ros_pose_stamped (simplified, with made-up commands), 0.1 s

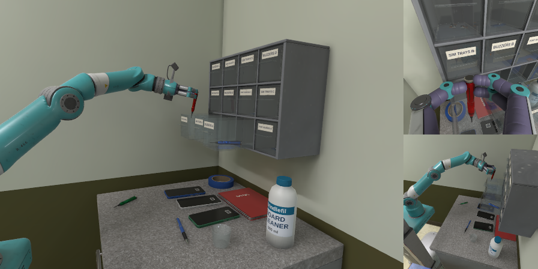R 304 -605 387, -18 -96 -22, -98 19 0, 7, tips 0 -12 108, 10 9 109, -10 9 109. Camera -521 -312 372, 92 -35 -15, -35 -94 2
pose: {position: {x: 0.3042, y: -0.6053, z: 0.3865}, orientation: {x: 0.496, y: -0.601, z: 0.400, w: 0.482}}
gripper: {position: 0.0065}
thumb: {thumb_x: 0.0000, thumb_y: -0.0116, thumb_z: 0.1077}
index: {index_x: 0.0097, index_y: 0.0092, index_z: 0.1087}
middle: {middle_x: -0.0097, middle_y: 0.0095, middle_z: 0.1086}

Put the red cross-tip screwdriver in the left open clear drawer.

pose: {position: {x: 0.3046, y: -0.6123, z: 0.3498}, orientation: {x: 0.519, y: -0.615, z: 0.371, w: 0.463}}
gripper: {position: 0.0000}
thumb: {thumb_x: 0.0000, thumb_y: -0.0038, thumb_z: 0.1033}
index: {index_x: 0.0097, index_y: 0.0021, index_z: 0.1045}
middle: {middle_x: -0.0097, middle_y: 0.0034, middle_z: 0.1060}
